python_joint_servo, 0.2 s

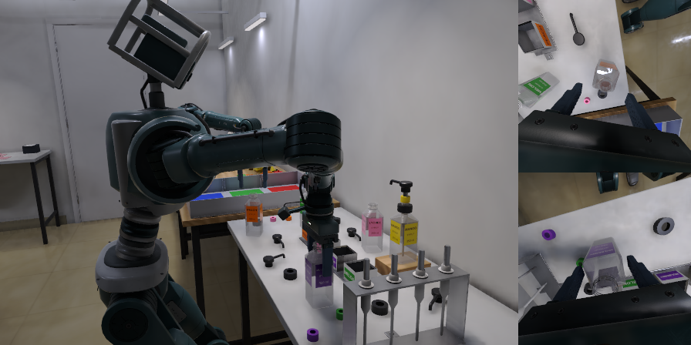R joints 107 50 -126 121 -92 65 -111, 376 -210 107, 0 0 -100, 1 100 0, 78. L joints 121 74 -122 129 -86 83 -65, 343 300 192, 1 1 -100, -89 46 0, 78. Torso joints 395. Base. Camera 21 -1007 524, 25 95 -21, 96 -26 -4
right.servo_j([1.875, 0.867, -2.202, 2.115, -1.606, 1.132, -1.935])
right.gripper.move(0.078)
left.servo_j([2.113, 1.287, -2.133, 2.248, -1.494, 1.455, -1.132])
left.gripper.move(0.078)
torso.move(0.395)
base.move(0.000, 0.000, 0.000)

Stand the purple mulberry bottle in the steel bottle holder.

right.gripper.move(0.038)
